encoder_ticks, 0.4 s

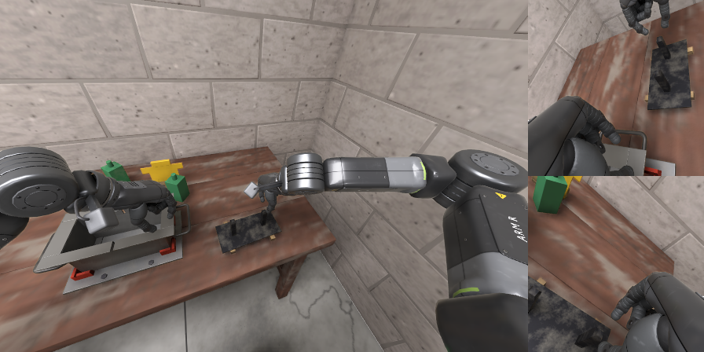R joints 112 58 -100 127 -122 71 -107, 493 -195 122, 1 1 -100, 100 5 1, 16, tips 15 25 125, 15 69 125, 6 43 75, -10 40 66, -21 39 60. L joints 80 38 -54 113 73 -80 13, 494 77 157, 0 0 -100, -60 80 0, 16, tips 15 -25 124, 15 -69 125, 6 -43 74, -10 -40 66, -21 -39 59. Torso joints 156. Base. Camera 182 -35 528, 69 -32 -65, -36 -93 8
3322,2704,909,3490,660,2861,829,16,15,25,125,15,69,125,6,43,75,-10,40,66,-21,39,60,2959,2486,1433,3337,2882,1133,2196,16,15,-25,124,15,-69,125,6,-43,74,-10,-40,66,-21,-39,59,156,0,0,2048

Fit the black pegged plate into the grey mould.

3320,2702,907,3491,655,2865,832,16,15,25,125,15,68,126,6,43,74,-10,40,65,-21,39,60,2980,2317,1383,3217,2913,1152,2035,17,15,-25,124,15,-69,125,6,-43,73,-10,-40,66,-21,-39,59,156,0,0,2048
